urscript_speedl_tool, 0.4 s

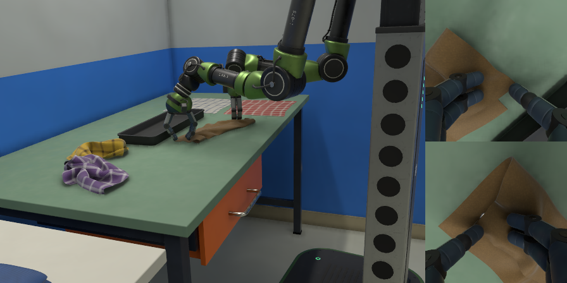R 72 377 1605, 0 100 0, 7 0 -100, 26, tips 0 -23 145, 12 21 146, -12 20 146. L -129 384 1397, 0 100 0, -98 0 -21, 28, tips 0 23 146, 12 -22 147, -12 -22 147. Base. Camera 1204, -1 28 96, 100 5 0

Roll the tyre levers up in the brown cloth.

speedl(in_tool([0.006, 0.021, -0.001, 0.00, 0.00, 0.00]), a=5) # right
rq_move(192) # right
set_thumb([0.000, 0.000, 0.000]) # right
set_index([0.000, 0.003, 0.000]) # right
set_middle([0.000, 0.002, 0.001]) # right
speedl(in_tool([0.000, 0.000, 0.000, 0.00, 0.00, 0.00]), a=5) # left
rq_move(197) # left
set_thumb([0.000, 0.000, 0.000]) # left
set_index([0.000, 0.000, 0.000]) # left
set_middle([0.000, 0.000, 0.000]) # left
set_base([0.000, 0.000, 0.000])
